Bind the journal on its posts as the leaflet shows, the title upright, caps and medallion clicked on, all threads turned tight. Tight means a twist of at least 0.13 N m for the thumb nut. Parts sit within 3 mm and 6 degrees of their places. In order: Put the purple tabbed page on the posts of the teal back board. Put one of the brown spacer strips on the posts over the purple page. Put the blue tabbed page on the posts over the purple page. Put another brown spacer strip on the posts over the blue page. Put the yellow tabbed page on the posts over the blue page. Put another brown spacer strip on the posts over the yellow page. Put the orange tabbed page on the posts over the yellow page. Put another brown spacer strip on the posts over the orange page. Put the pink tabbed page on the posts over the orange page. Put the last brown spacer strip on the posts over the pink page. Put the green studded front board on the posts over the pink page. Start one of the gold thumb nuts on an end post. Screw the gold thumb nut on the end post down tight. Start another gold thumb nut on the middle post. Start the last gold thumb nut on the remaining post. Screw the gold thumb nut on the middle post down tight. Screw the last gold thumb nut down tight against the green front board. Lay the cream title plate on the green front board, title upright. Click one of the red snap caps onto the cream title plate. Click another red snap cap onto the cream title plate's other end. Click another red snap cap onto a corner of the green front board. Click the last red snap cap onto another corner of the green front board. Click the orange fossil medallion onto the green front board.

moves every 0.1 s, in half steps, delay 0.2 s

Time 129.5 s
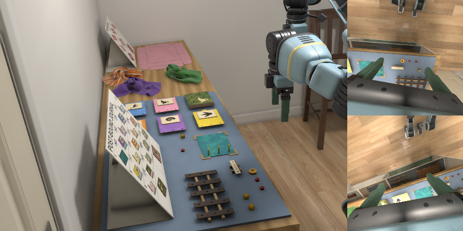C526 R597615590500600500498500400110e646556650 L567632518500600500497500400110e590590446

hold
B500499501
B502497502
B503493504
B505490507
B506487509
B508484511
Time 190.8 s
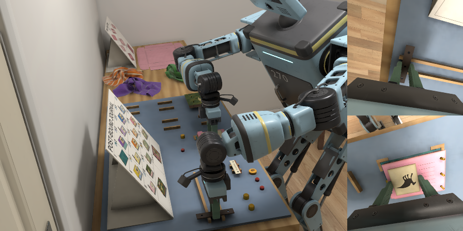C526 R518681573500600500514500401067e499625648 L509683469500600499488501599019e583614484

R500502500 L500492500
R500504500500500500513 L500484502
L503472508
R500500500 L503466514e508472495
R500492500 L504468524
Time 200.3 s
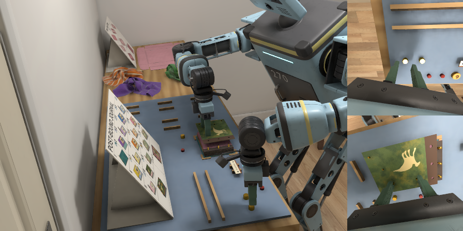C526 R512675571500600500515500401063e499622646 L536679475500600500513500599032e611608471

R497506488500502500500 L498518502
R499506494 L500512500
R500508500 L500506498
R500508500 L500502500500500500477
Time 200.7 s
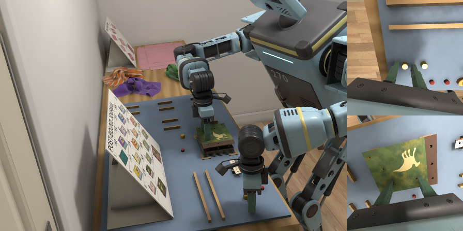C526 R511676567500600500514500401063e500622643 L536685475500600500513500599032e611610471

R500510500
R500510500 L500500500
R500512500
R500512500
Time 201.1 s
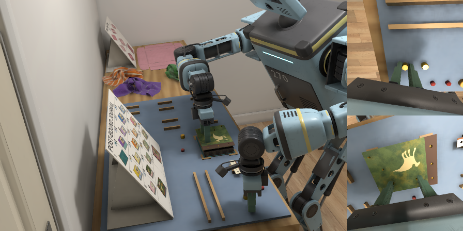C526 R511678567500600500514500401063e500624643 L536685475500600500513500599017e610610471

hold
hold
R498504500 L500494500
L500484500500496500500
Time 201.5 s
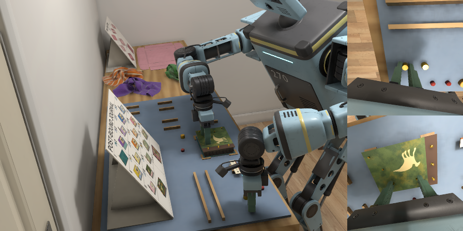C526 R511680567500600500514500401063e500624643 L536685475500600500513500599016e610610471

L497470506500482500500
R500504498 L495462514500468500500
R502504500 L490458525500462500500
L487460535502462500500e488474505
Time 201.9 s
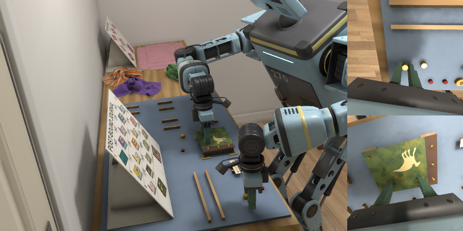C526 R511680567500600500514500401063e500624643 L536680476500600500504500600016e611608471

R502504502 L484470548502462500500e481476508
R500504504 L483480556500460500500e479488508
R498504502 L479492562500460500500e471494511
R496504500 L479498562500460500500
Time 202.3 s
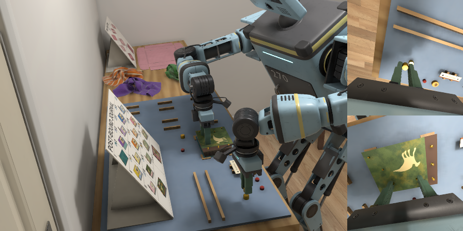C526 R511680567500600500514500401063e500624643 L533673485500600500474500597016e607604472

R498502500 L479500564500460500500
R500502500500500500513 L479502562500460500500
L479500562500460500500
R500500500 L479498562500460500500
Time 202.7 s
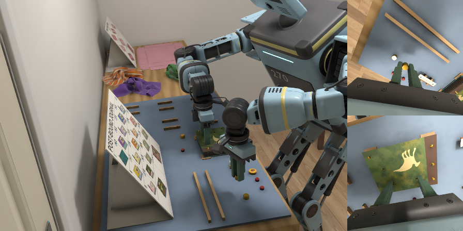C526 R511680567500600500514500401063e500624643 L529672498500600500446500584016e600603475

R500496502 L479500562500462500500
R500488502 L479500562500462502500e464490521
R503474508 L479500562500460502500
R504464520500500500460 L479498562502460500500
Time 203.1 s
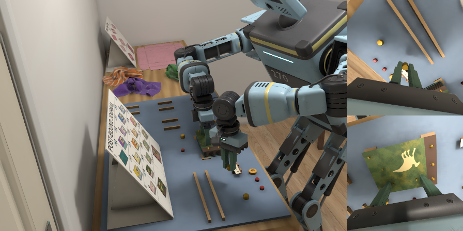C526 R511679567500600500514500401076e500624644 L524672512500600500424500565016e591602479

R507462536500500500460e489476533 L481500562502460500500
R510462549500500500462e488476543 L479500562500460500500
R514470567e487484561 L479500564500460500500
R517478581e490492573 L479498562500460500500
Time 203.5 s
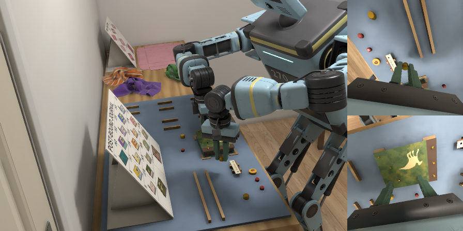C526 R512672573500600500514500401049e498619650 L520672526500600500408500539016e583601486

R518486589e493492583 L479500562500460500500
R517492587 L479500562500460502500
R517496579 L483502556500462502500
R514496569 L484498548500462500500
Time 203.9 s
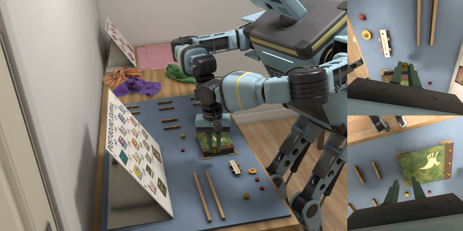C526 R516667591500600500514500401032e496617667 L516672539500600500400500509016e574601493

R511496555 L489500537500460500500
R508498542 L490500529500462500500e484492521
R506500526 L494500519500468500500e489494515
R503500516 L497500510500478500500e495494508
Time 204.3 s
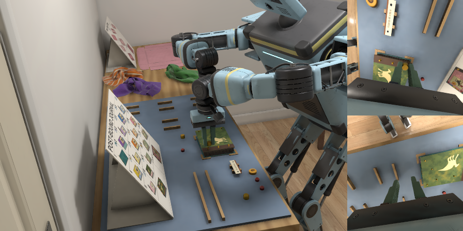C526 R519666604500600500514500401032e497617679 L513672549500600500402500480016e569600500

L498500504502488500500
hold
L500502500500500500500
hold
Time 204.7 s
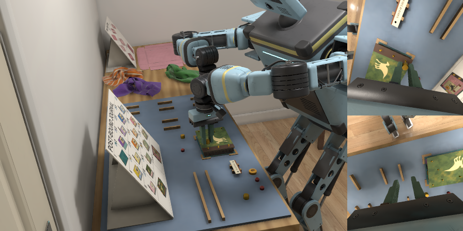C526 R519666607500600500514500401032e498617681 L512672551500600500406500466016e568599501

hold
hold
L502504496
L501510494
L501512494
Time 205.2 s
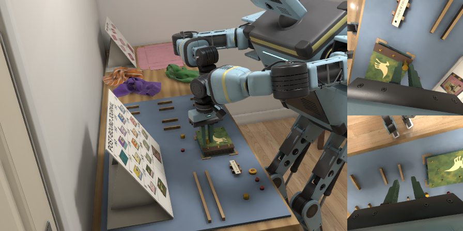C526 R519666607500600500514500401032e498617681 L512672551500600500406500466016e568599501

L502512496
L502510498
L500508500
L500506500
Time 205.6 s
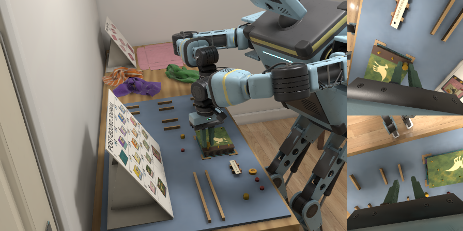C526 R519666607500600500514500401032e498617681 L512675550500600500406500466016e568601500

L500508500
L500508500
L500508500
hold
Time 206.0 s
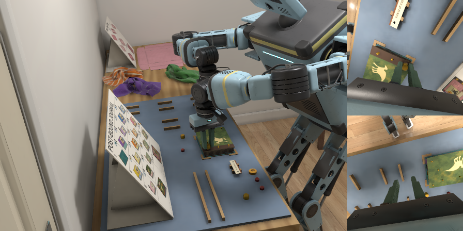C526 R519666607500600500514500401032e498617681 L512677550500600500406500466016e568602500

hold
hold
L500502500
L500504500
hold
R500500500
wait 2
L500502500500548500500
L500500500500596500500
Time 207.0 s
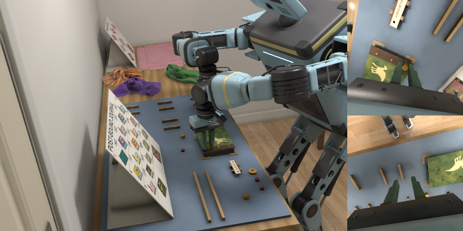C526 R519666607500600500514500401032e498617681 L512677550500600500406500466016e568602500

L500500500498614500500
L500500500498614500500
L500500500500614500500e498506500
L500500500500614498500
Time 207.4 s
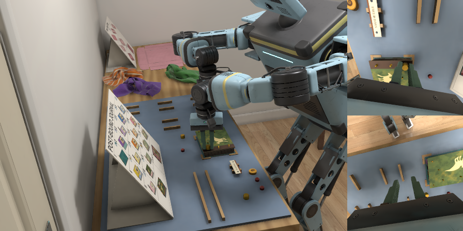C526 R519666607500600500514500401032e498617681 L512677550500600500405500532016e568604500

L500500500500614498500
L498500500500614498500
L498500500500614500500e498502502
L500500500500610500500
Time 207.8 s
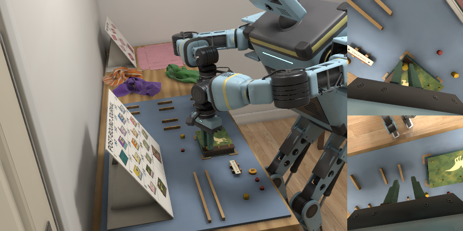C526 R519666607500600500514500401032e498617681 L512677550500600500463500593016e568606499

L500500500500582500500
L500502500500554500500
L500500500500540500500
L500500500500538500500
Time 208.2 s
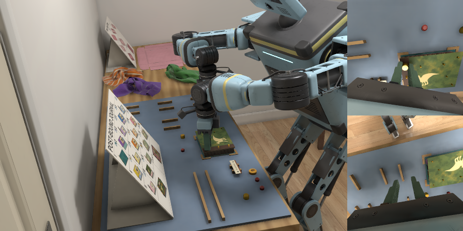C526 R519666607500600500514500401032e498617681 L512677550500600500532500595016e568606499

L500500502500538500500
L500500502500542500500
L500502502500570500500
L500502502500598498500e502496500
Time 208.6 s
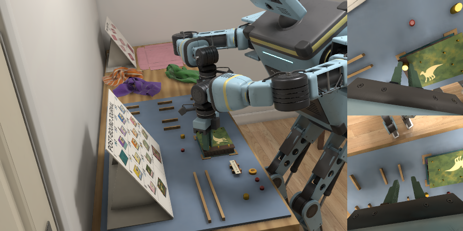C526 R519666607500600500514500401032e498617681 L512677550500600500558500581016e568607499

L502502502500612498500
L502502502500614498500
L502502500500614500500
L502502500500614500500
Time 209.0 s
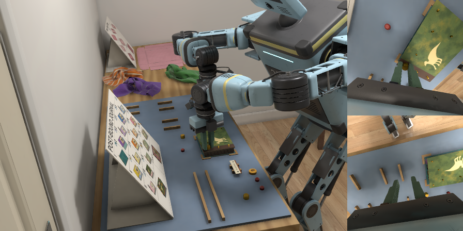C526 R519666607500600500514500401032e498617681 L512677550500600500595500532016e568607499

L502502500500616498500
L502502500500616498500
L502502500500614498500e500496500
L502502500500614498500
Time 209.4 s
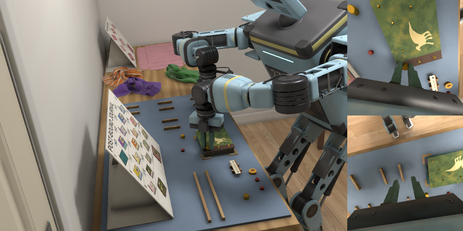C526 R519666607500600500514500401032e498617681 L512677550500600500579500439016e569609499

L502502500498614498500
L502502500498614498500
L502502500500614498500
L502502500500600498510
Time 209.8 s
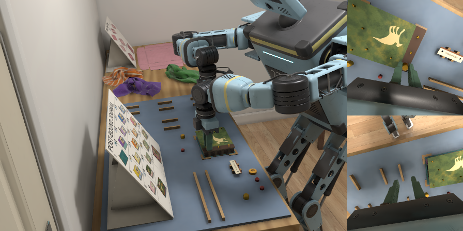C526 R519666607500600500514500401032e498617681 L512677550500600500516500401016e568609499

L500502500500518500500
L498500500500430500500e498494502
L498498498500390500500
L500498500500382500500
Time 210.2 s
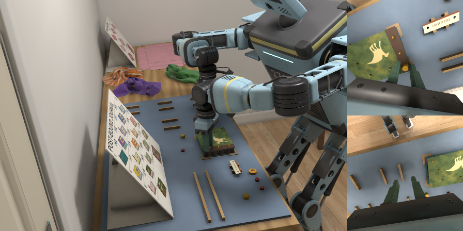C526 R519666607500600500514500401032e498617681 L512678550500600500461500408026e569610498

L500498500500382502500
L500500500500382502500e498494502
L500500500500382500500
L500500500500384500500
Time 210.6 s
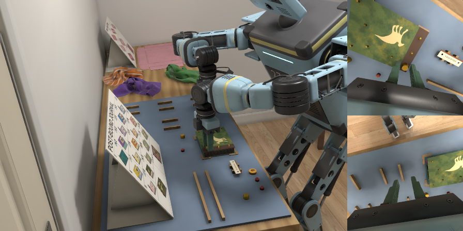C526 R519666607500600500514500401032e498617681 L512678550500600500554500416026e568609499

L500500500500384502500
L500500500500382502500e498492502
L500500500500382500500
L500500500500384500500
